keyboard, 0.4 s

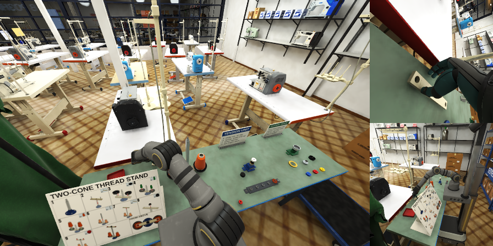R -188 757 488, 34 94 -8, 17 2 98, 35, tips 11 17 104, 18 64 105, 4 65 105. Base. Camera 775, 0 64 77, 100 0 0

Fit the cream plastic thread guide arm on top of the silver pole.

> d9 r3 i1 q2 j3 z19 thumb 2 -6 0 index 0 -1 0
